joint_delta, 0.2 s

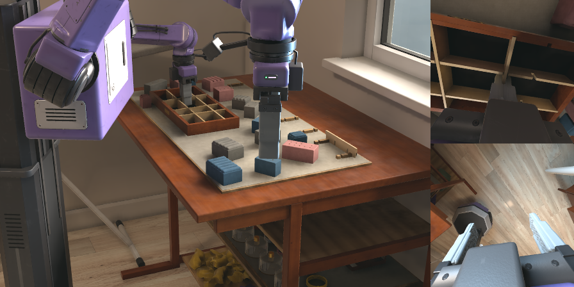R joints 151 0 -42 82 46 -90 -17, 476 -489 318, 0 0 -100, 0 -100 0, 94. L joints 105 138 66 126 -77 -100 -130, 211 543 31, 3 2 -100, -47 88 0, 3. Torso joints 683. Base. Camera 476 -1411 679, -8 92 -37, 100 9 -1

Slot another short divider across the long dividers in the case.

R499500500500500500501500 L504499488495489510496497 B500500500
